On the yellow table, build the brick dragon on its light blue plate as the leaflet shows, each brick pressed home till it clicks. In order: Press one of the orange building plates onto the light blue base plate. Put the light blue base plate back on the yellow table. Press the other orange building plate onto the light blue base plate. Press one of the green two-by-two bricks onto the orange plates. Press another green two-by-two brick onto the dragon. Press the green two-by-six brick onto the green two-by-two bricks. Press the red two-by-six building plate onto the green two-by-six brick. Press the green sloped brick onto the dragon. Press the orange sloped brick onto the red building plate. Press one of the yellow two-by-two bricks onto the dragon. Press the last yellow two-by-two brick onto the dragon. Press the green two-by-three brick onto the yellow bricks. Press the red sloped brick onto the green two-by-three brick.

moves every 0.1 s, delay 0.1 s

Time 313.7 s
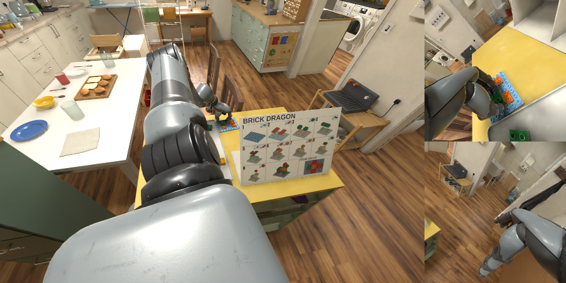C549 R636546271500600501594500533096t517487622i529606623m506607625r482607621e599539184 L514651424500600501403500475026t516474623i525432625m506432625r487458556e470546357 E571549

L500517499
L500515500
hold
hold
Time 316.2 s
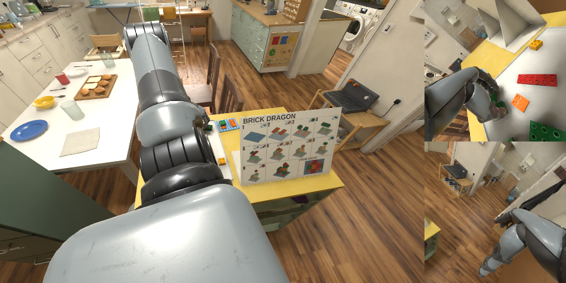C549 R636546271500600501594500533096t517487622i529606623m506607625r482607621e599538183 L481645408500600500400500500043t517483623i526424625m506424625r487460566e463533352 E571549

L499502500
hold
hold
L498503501
L497506502
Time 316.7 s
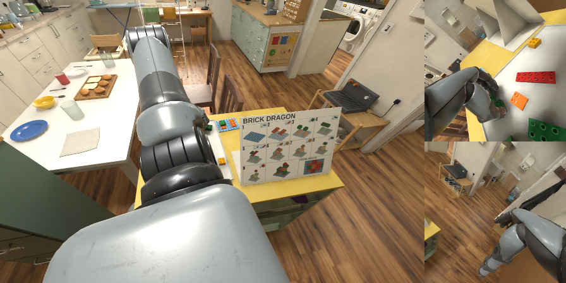C549 R636546271500600501594500533096t517487622i529606623m506607625r482607621e599538183 L480646409500600500400500500043t517483623i526424625m506424625r487460566e463534353 E571549

L497511501
L499513501
L500513500
L500510500
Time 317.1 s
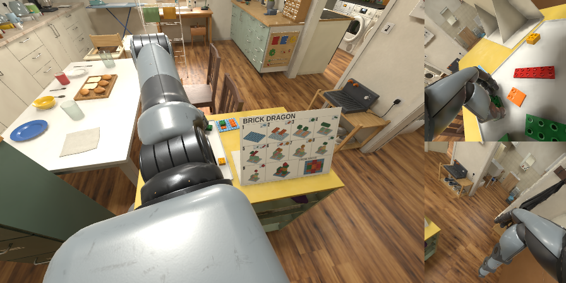C549 R636546271500600501594500533096t517487622i529606623m506607625r482607621e599538183 L479651409500600500400500500043t517483623i526424625m506424625r487460566e463538354 E571549

L500506503
L500502507
L500501509
L500501509
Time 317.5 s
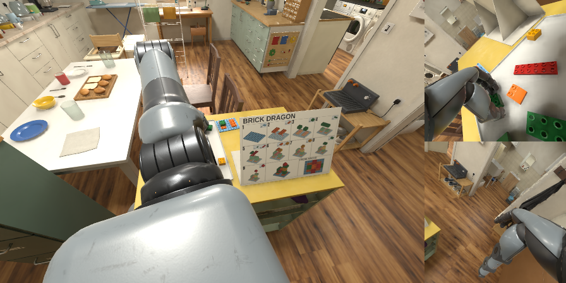C549 R636546271500600501594500533096t517487622i529606623m506607625r482607621e599538183 L479653411500600500400500500043t517483623i526424625m506424625r487460566e464542355 E571549

L500501505
L500501502
hold
hold
